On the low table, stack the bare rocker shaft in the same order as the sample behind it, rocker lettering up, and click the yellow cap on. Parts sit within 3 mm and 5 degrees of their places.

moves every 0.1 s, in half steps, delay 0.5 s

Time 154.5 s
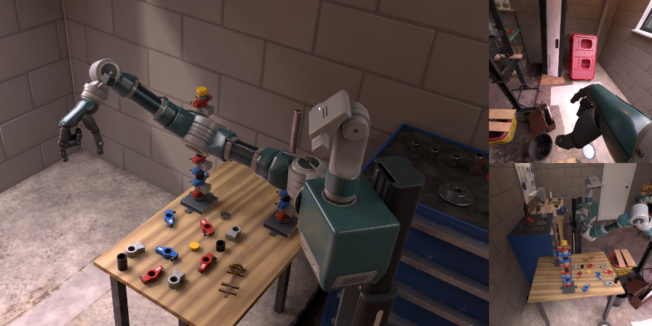C535 R405699538524586456412500453050t515503624i515591626m506543574r490541566l479539560e481705579

R521596522500494500500
R521598522502494501500
R521598522501494502500e538534529
R523598521500492500500e533530523
R525596523500492500500e530530518
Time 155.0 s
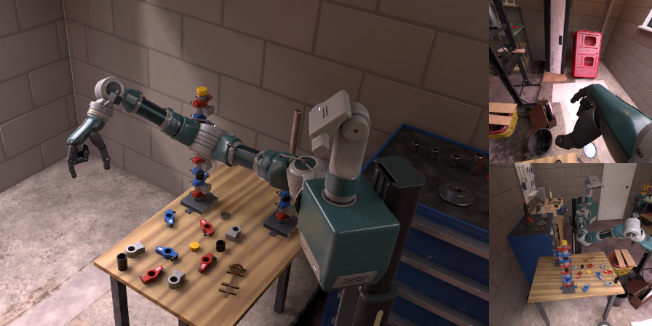C535 R408718543526586457414500449050t515503624i515591626m506543574r490541566l479539560e488718587

R523596521500492500500e529530514
R525596523500492500500
R528596526500494500500
R529592531500494500500
R529592531
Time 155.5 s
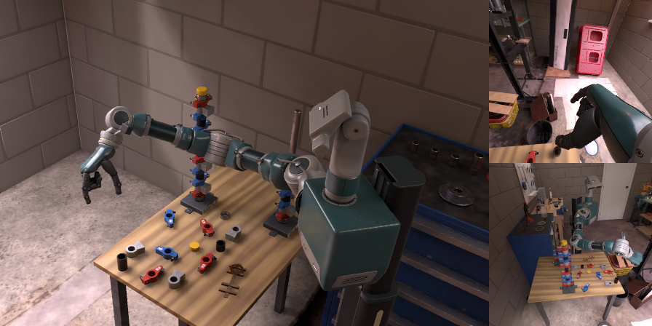C535 R414747551529587459418500443050t515503624i515591626m506543574r490541566l479539560e498727595

R530592533502496501500
R530592533
R529592533500498500500
R527592530500498500500
R519582522500498500500
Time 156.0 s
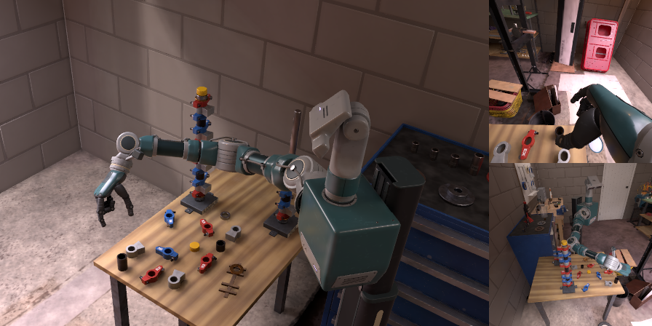C535 R420770558531586460421500438050t515503624i515591626m506543574r490541566l479539560e505735598

R513570512500496500500
R507554504
R504536499
R502516499
R502504499
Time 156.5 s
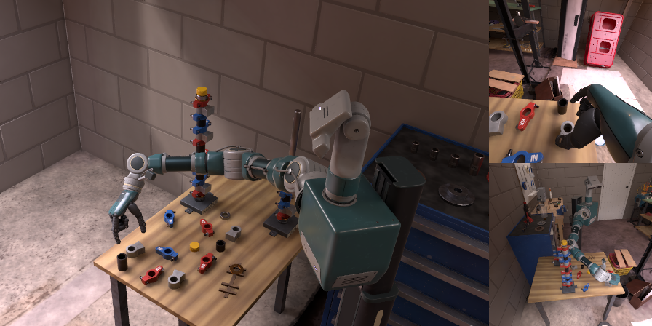C535 R428798567532586461423500437050t515503624i515591626m506543574r490541566l479539560e509742597

Re496494501
hold
hold
R499498502t500502500i500498500
R497500505502502501500t500508500i500492500
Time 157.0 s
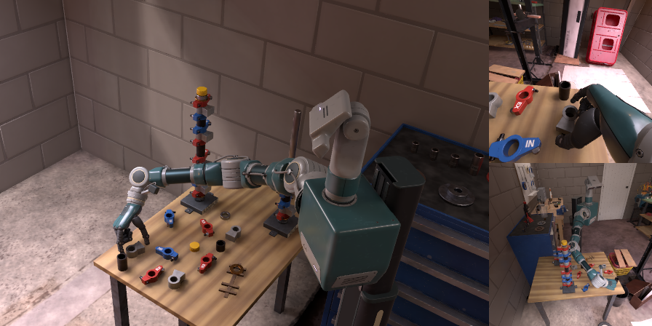C535 R428806568532586461424500435050t515503624i515591626m506543574r490541566l479539560e508746593

R499500504t500512500i500489500
Rt500511500i500489500
Rt500510500i500490500
R502498499t500502500i500496500
Rt500512498i501486498m500500497r500500498l500500498
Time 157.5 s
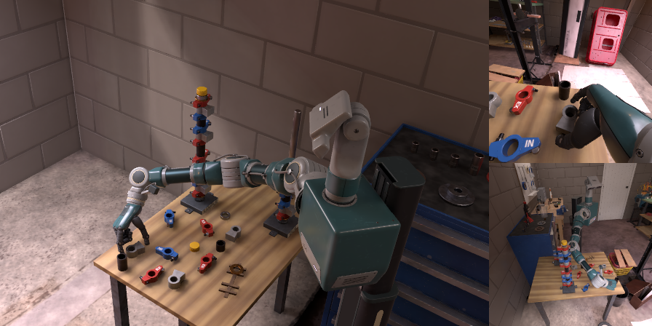C535 R427807568532587462423500436046t516505625i515588626m506543574r490541566l479539560e507745593

Rt501523496i502476495r500500497
Rt502526495i503474494m500500497l501500497
Rt502529494i503472493m500500497r500500497
Rm500500497r500500497l501501497
R502494499m500500497
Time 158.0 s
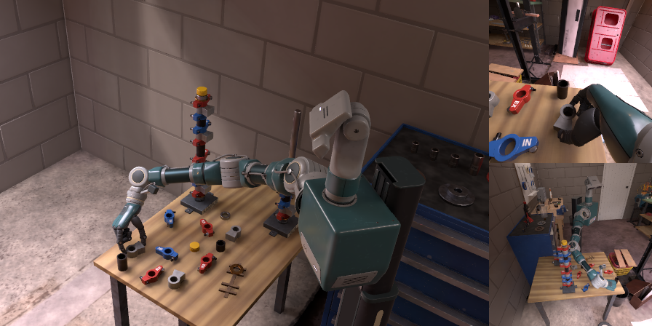C535 R427807568532587462423500436033t515513624i515579625m506544573r490541565l479539559e507745593

R502478499m500500497r500500497l500500498
R501454498m500500497l500500498
R498424493m500500497r500501497l500500498
R493402486500502500500
R487394480m500501498r499501498l500501498
R484394475
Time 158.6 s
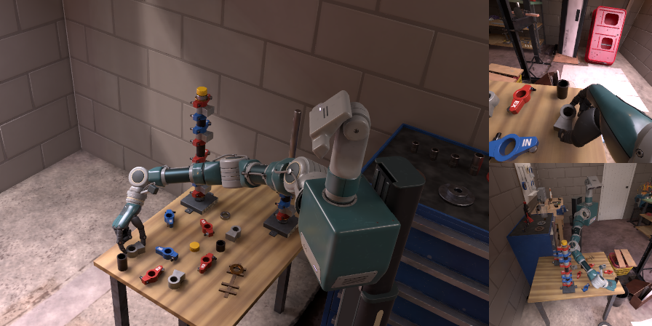C535 R427806568532587462423500436032t515514624i514578625m506544568r490541561l479540555e507745594

R483392473
R483392473498502499500m500501499r500501499l500501499
R483392477e476466496
R485390479500502500500
R488388482500504500500
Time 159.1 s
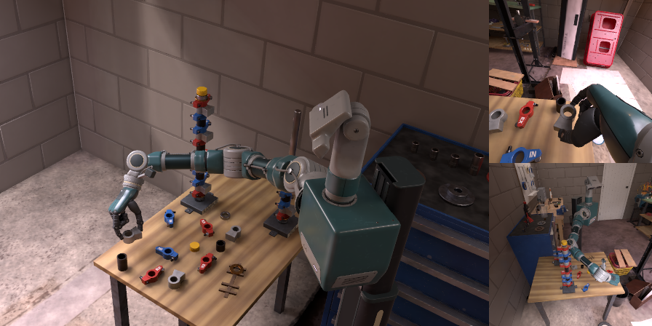C535 R425784566532587462422500437033t515514624i514578625m506544564r490541557l479540552e508736599

R491390481
R490392483500504500500
R490390485
R489390487499504502500
R489390487
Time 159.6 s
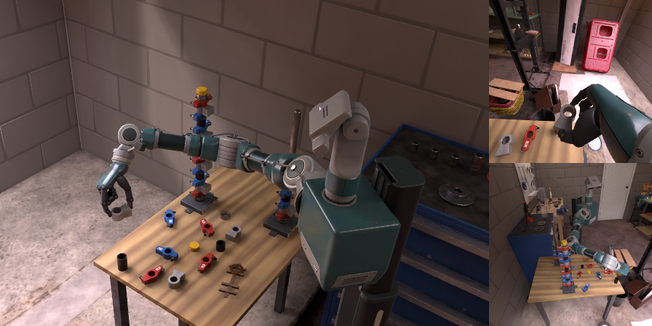C535 R419752559531587461421500439033t515514624i514578625m506545563r490542556l478542551e502728598

R489390487500502500500
R485392486500502500500t501529494r500501500
R479394484500504500500
R477398484
R479412486500502500500
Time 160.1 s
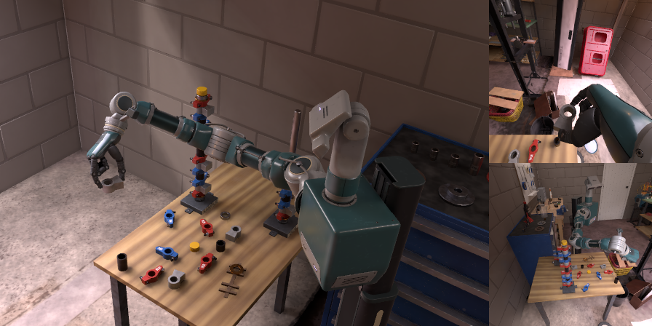C535 R415726556529587460419500441033t515514624i514578625m506545563r490542556l478542551e493718593

R485434488
R494464492
hold
R502498501
hold
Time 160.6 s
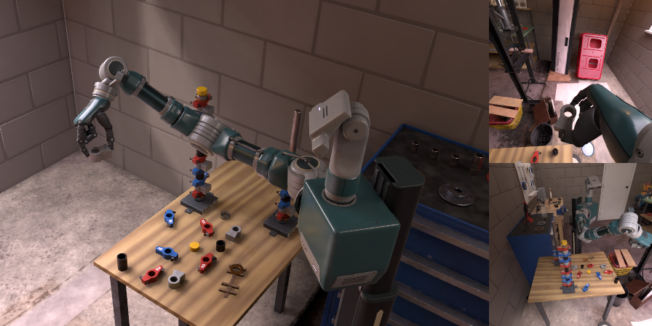C535 R409698552529587459418500443033t514514624i514578625m506545563r490543556l478542551e481701580

hold
hold
B500502495
B499506485
B498511473
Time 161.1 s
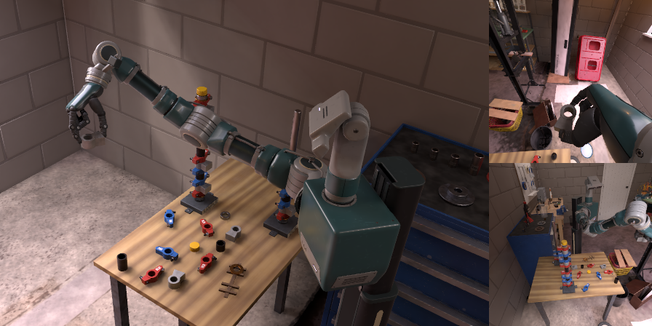C535 R407692552529587459418500443033t514514624i514578625m506545563r490543556l478542551e480696577

B497516463
B496520454
B496524445
B495527437
B495529430
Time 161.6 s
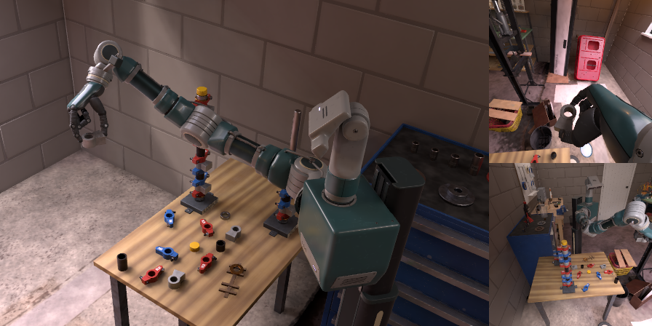C535 R410692556527587458415500447033t514514624i514578625m506545563r490543556l478542551e484696578

B495531426
B496533422
B496534420
B495534419
B495533421
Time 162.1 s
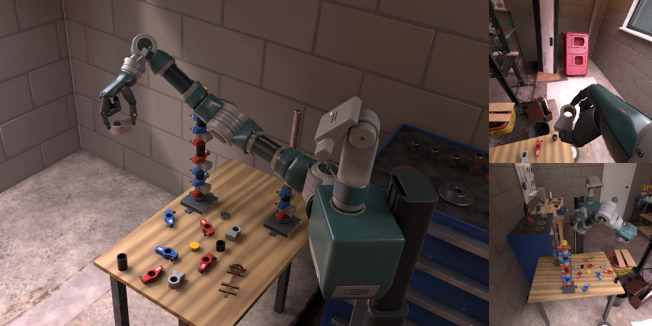C535 R429692575519587454407500463033t514514624i514578625m506545563r490543556l478542551e508696584

B495533423
B496531427
B496529432
B496526439
B496522446
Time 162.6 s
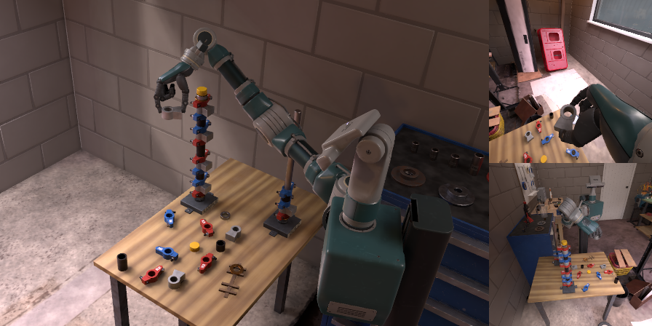C535 R463692598504587450400500492033t514514624i514578625m506545563r490543556l478542551e542696583

B497518455
B498514465
B498510476
B498506487
R502498494
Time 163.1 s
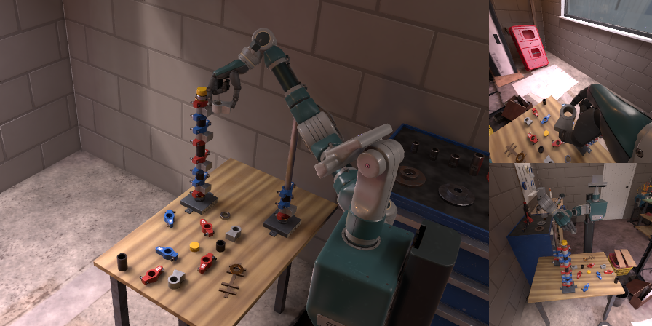C535 R498692608491587451402500517033t514514624i514578625m506545563r490543556l478542551e569696575

hold
hold
hold
hold
R519494499500508500500
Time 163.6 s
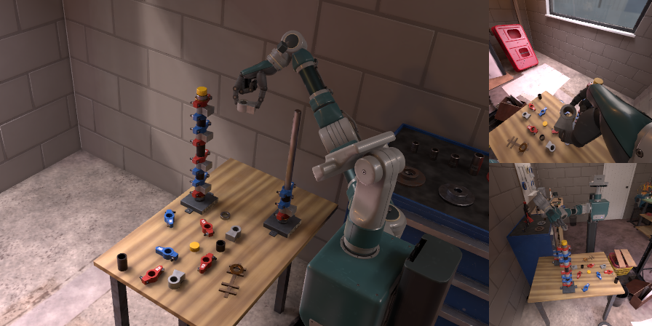C535 R512692610486587452404500527033t514514624i514578625m506545563r490543556l478542551e578696570

R542490507500516500500
R572484517500522500500
R591482522500526500500
R603482524500530500500
R608484521500532500500
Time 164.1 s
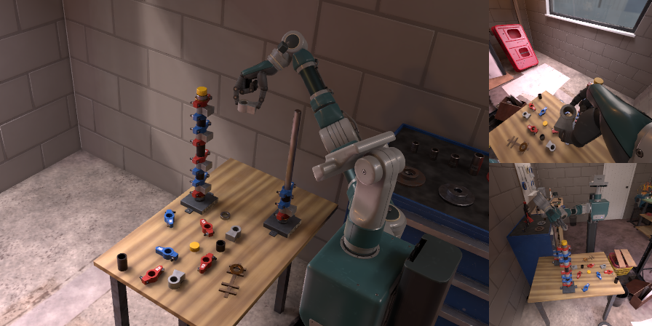C535 R513692610486587452404500529033t514514624i514578625m506545563r490543556l478542551e579697571

R610486515500530500500
R608490508500524500500
R598494499500516500500
R581498491500510500500
R550504482500508500500
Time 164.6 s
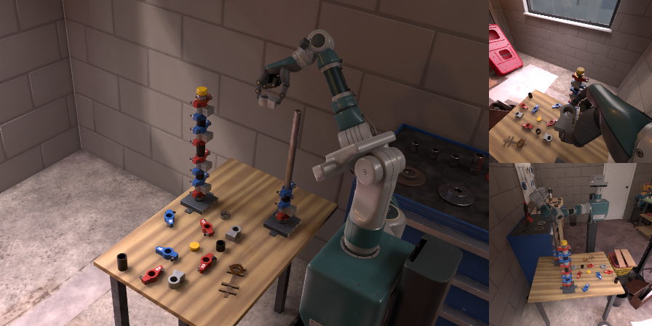C535 R533688616476587456413500549033t514514624i514578625m506545563r490543556l478542551e598701572

R521506477
R503504480501502498500t504529494
hold
hold
hold
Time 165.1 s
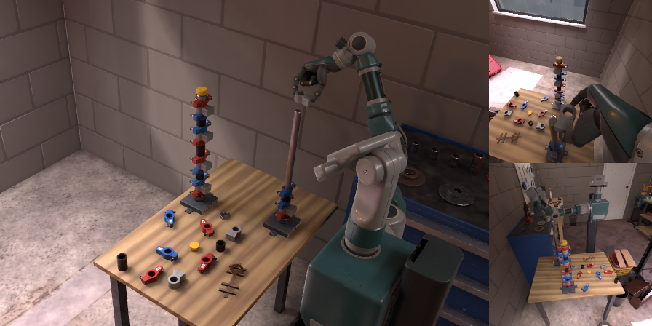C535 R558687618468586461423500564033t514514624i514578625m506545563r490543556l478542551e617704568

R491498487e508498494
R480498476
R475502470
R474506472
R482506481499500502500
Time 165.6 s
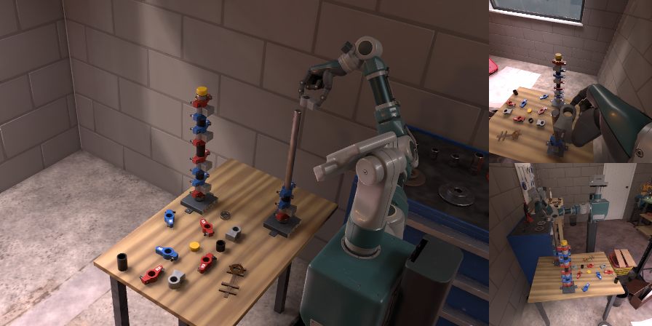C535 R559688615468587462424500565033t515514624i514578625m506545563r490543556l478542551e619704567

R491504487
R498506493
R499508496
R501512496
R501520496
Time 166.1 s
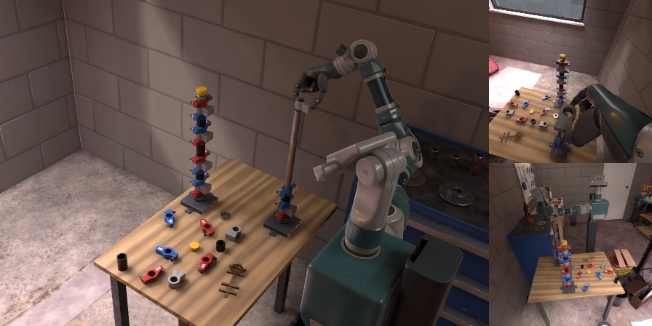C535 R554689610468587462424500565033t515514624i514578625m506545563r490543556l478542551e623705566

R501540496t501529494i504472494
R501562498500498500500
R501586498500496500500
R499602498500496500500
R499610498502496501500
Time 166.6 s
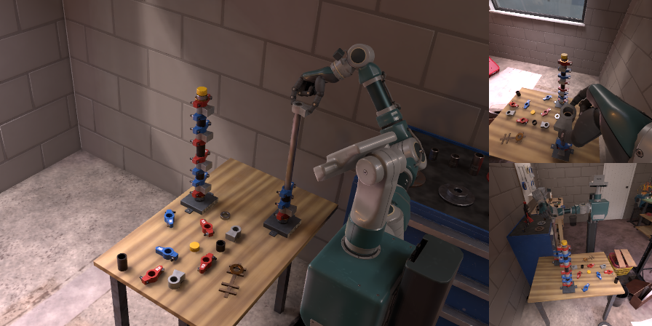C535 R553693610467586462424500565033t515514624i514578625m506545563r490543556l478542551e626706564

R499610498502496501500
R499610498500496500500
R499612498500494500500
R499612498500494500500
R499610498502496501500
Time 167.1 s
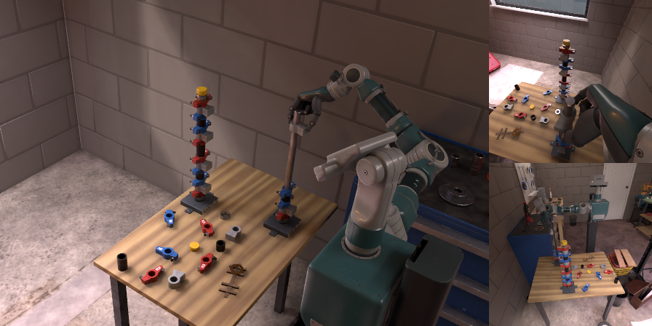C535 R553714610469587461422501563033t514514624i514578625m506545563r490543556l478542551e640700556

R499604498502496501500
R499594498500496500500t504529494
R499570498
R499546498
R499526496502500501500
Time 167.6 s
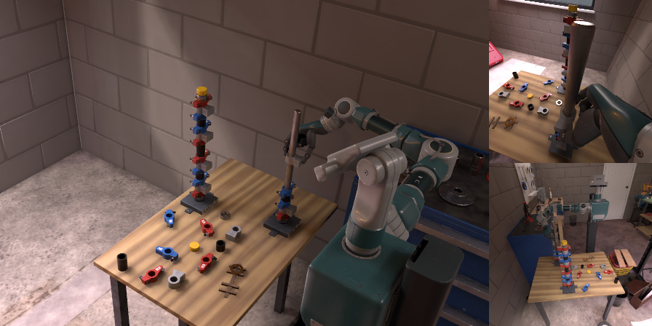C535 R554744610471586459419501559033t514514624i514578625m506545563r490543556l478542551e642699554

R499516496
R499506496
hold
hold
R499500496500498500500t501515498i502486498
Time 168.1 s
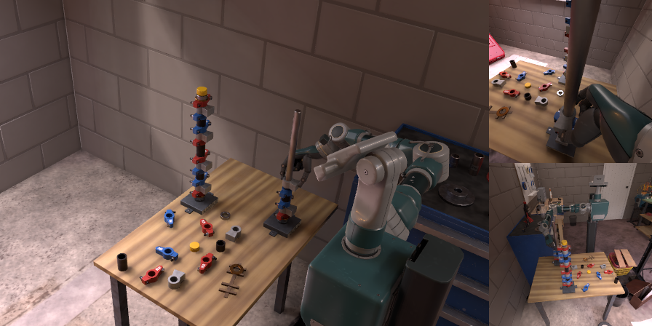C535 R554764610471586459418500557033t515514624i514578625m506545563r490543556l478542551e639703556

R501500496t499500500i500499500
R501498496t500499500i500501500
Rt500499500i500501500
Rt500498500i500501500
R502496499t500498500i500502500
R510486509t500493500i500508500m500499504r500498503l500499503
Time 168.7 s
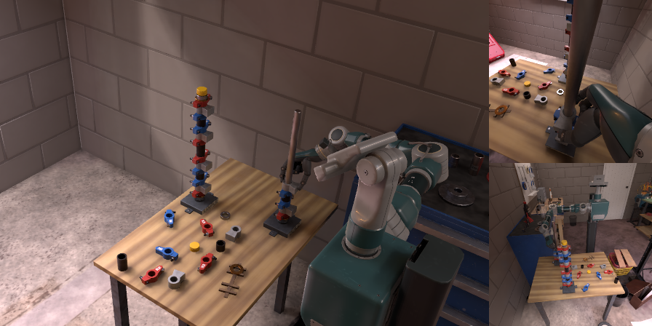C535 R554765610471587459418500557035t515513624i514579625m506545563r490543556l478542551e639703556

R517472521502502501500t500489500i500513500m500498507r500497504
R519442528502502499500t501486500i501516500m500498508r500498506l501498506
R517412527505502497500t500486499i501514499m500500506r500500504l500499503
R511394520505504497500m500500504r500500503
R505390514505504495500r500500502l500500502
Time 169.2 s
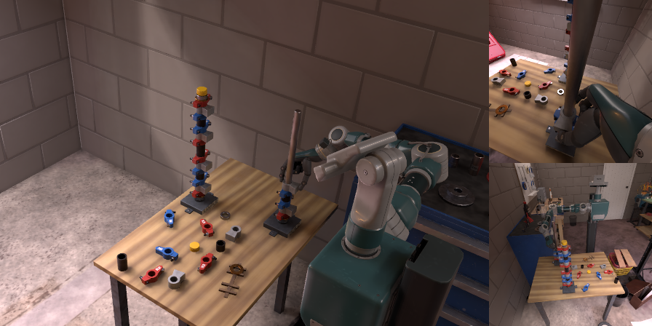C535 R555765610472587459418500557041t515509625i514583626m506545564r490542557l478541551e639703556

R500388508505504495500r500500502
R497390503505506495500m500500501r500500502
R492390500505506495500r500500502l501500502
R489388495505508497500
R482390491505510497500
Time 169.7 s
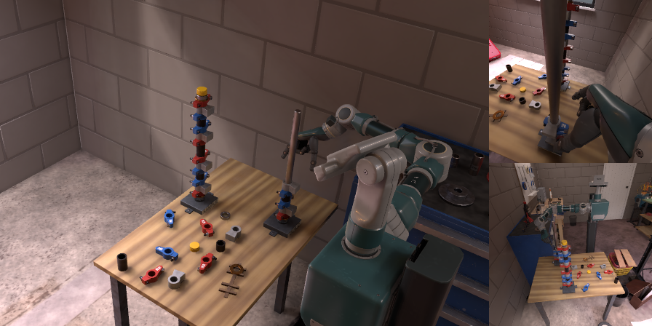C535 R558742617472589463419500559067t515491624i515602625m506543573r490540563l478540556e640701556

R477394484505512495500e446518531
R464400474505518495500
R450412464503524497500e447500527
R432440451502528499500e457496522
R419472445500530500500e465500515
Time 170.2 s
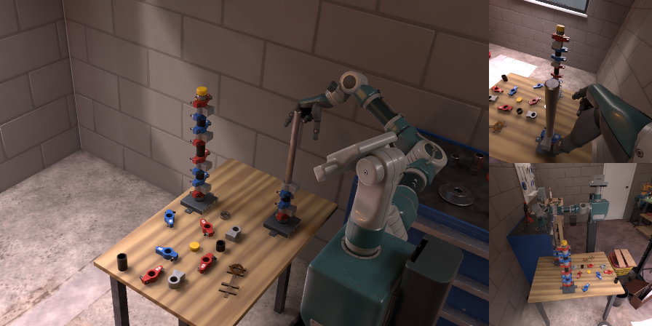C535 R556713618473591469424499565067t515491624i515602625m506543574r490540566l479539559e633705560

R412512450499526502500
R414542458499520504500
R422566467497516503500
R428576475497512503500
R433584480497508505500
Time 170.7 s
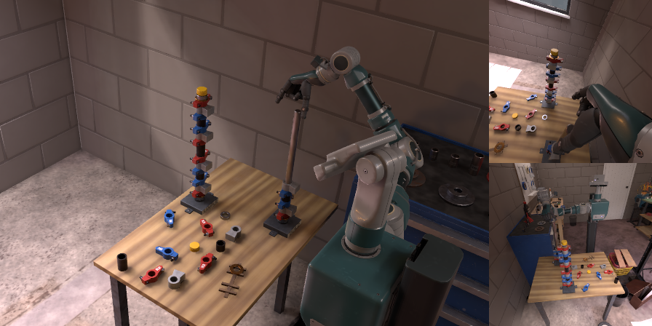C535 R540695609470593478440500580067t515491624i515602625m506543574r490540566l479539559e620706567

R436586485497504505500
R439590488498504506500
R442592491498504506500
R446594492e485528500
R448592494499500504500e481528501
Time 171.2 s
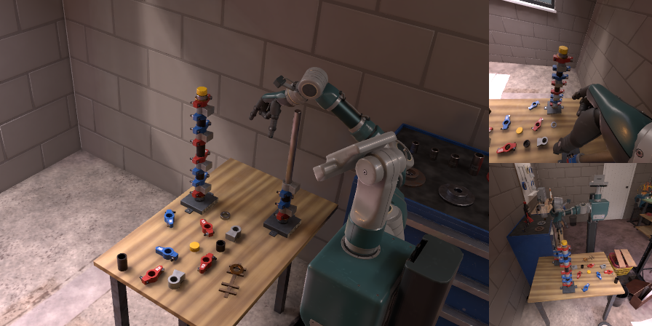C535 R518714601464591481453500588067t515491624i515602625m506543574r490540566l479539559e616711568

R450594495498500506500
R453598496498502506500
R455598496499502504500
R460598495499502504500
R462602496
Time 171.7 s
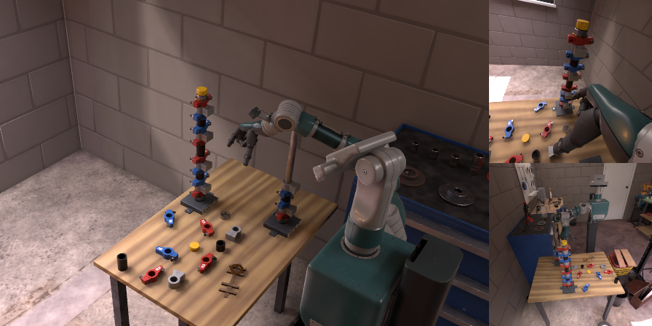C535 R504737600460590480454500589067t515491624i515602625m506543574r490540566l479539559e612719568

R468602498499502504500
R472604497
R478606498499502502500
R482606497499502502500e477540486
R488604497
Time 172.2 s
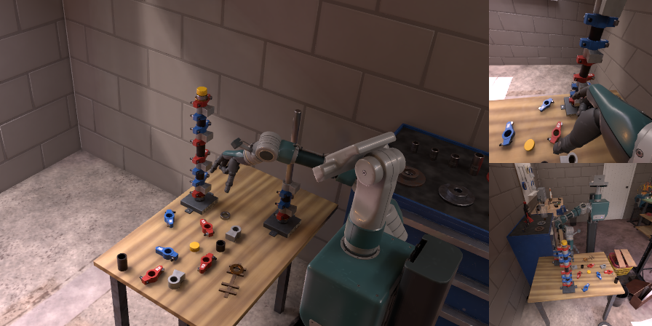C535 R492764599457588479455500589067t515491624i515602625m506543574r490540566l479539559e604731567

R495594497
R499584498
R501560498502502501500
R501540498
R501518498
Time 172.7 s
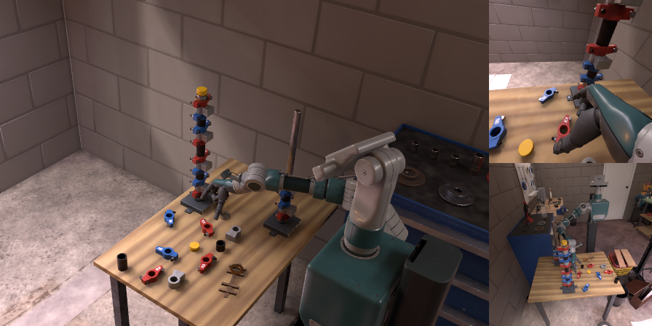C535 R486792599455587478456500590067t515491624i515602625m506543574r490540566l479539559e598742563

hold
R501498498
hold
hold
hold
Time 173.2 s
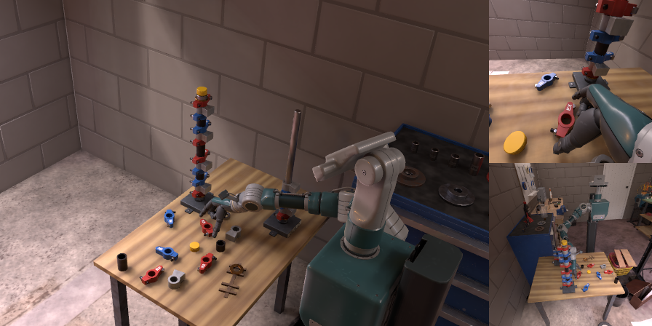C535 R486807599455587479456500590067t515491624i515602625m506543574r490540566l479539559e595749560

hold
R501496498
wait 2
R501498498
hold
R499502498t500508501i500492501
R497506497498502499500t500514501i500486501
R497506497t500513500i500487500
Rt500510500i500491500
Rt500503501i500497501
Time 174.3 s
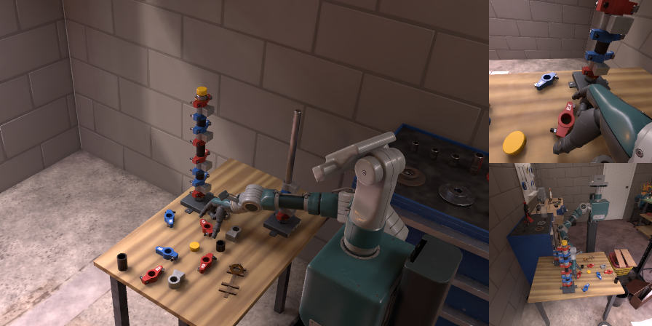C535 R486807600455587479456499590067t515491624i515602625m506543574r490540566l479539559e595749560

Rt501512501i501488501m500500497r500500497l500500498
Rt501522500i501479500
Rt501523500i501478500m500500497r500500497l501500497
Rt501524499i501476499m500500497r500500497
Rm500500497r500500497l501500498
R501488496m500500497r500500497l500500498
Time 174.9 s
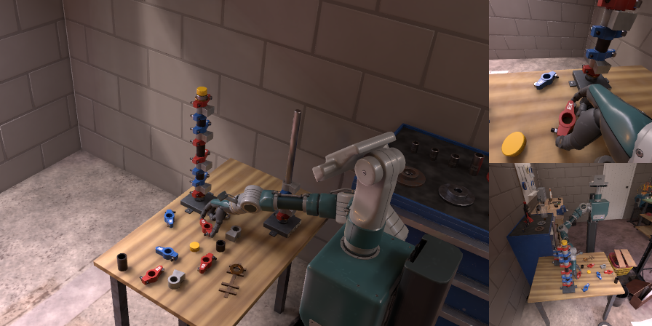C535 R485808600455587478457500590052t515501625i515591626m506543574r490540566l479539559e594749560

R501470496500502500500m500500497r500500497l500500498
R503442497
R507416498m500500497r500501497l500501498e518464517
R509398496502502501500e521456520
R510392494e521456520
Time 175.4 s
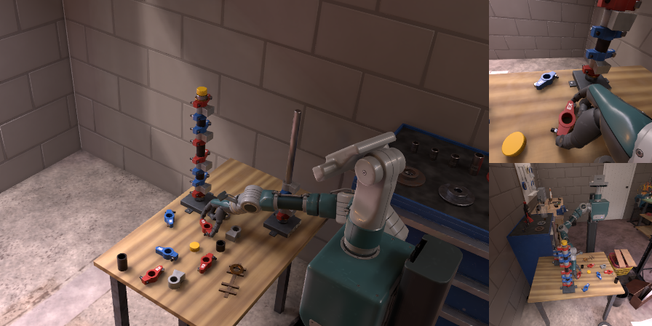C535 R485808599455587478457501590050t515502625i514590626m506543568r490540561l479540555e594749560

R512392495m500501498r499501499l500501499
R515392498
R519394499
R523394500498502499500m500501499r500501499l500501499
R526394505
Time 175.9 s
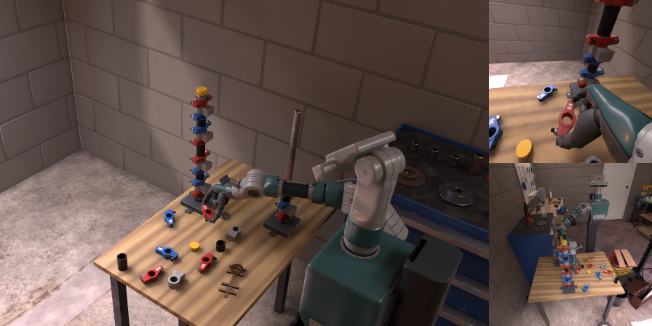C535 R487786599454587480459500591050t515502625i514590626m506544565r491541557l479541552e600741564

R529396508500502500500
R535398509
R538400512500502500500e521458506
R541402515500502500500
R545404518500504500500
